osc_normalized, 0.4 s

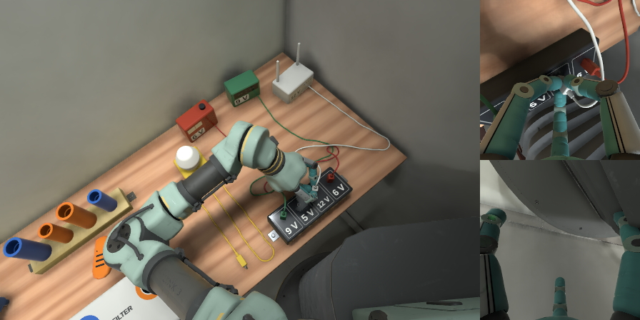R 46 -231 372, 12 0 -99, 94 32 11, 142, tips 0 -82 147, 71 41 147, -71 41 147. L 355 129 849, -16 -55 -82, 71 -64 29, 7, tips 0 14 145, 6 -2 145, -12 -7 146. Camera 130 240 1539, 42 7 -90, -9 -99 -11

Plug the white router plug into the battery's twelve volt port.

[-0.001, 0.002, 0.001, 0.000, 0.000, 0.000, -1.00, 0.000, 0.000, 0.000, 0.000, 0.000, 0.000, 0.000, 0.000, 0.000, -0.004, -0.004, -0.036, 0.000, 0.000, 0.000, 1.00, 0.000, -0.022, -0.009, -0.038, 0.016, -0.025, 0.017, 0.008, -0.007]
